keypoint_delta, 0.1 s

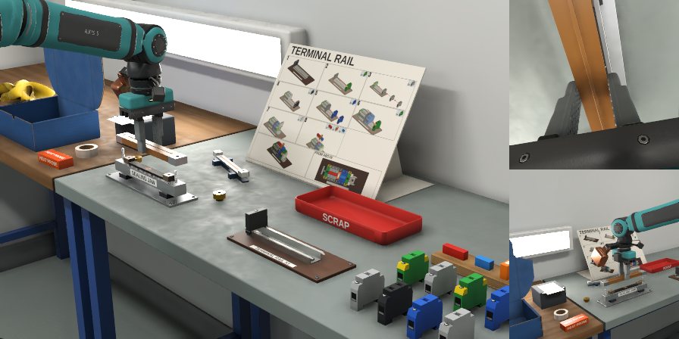R -246 537 1769, 0 100 0, -78 0 -62, 30. Camera 635, -1 32 95, 100 3 0

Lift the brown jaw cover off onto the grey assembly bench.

R545499537477501480523501517
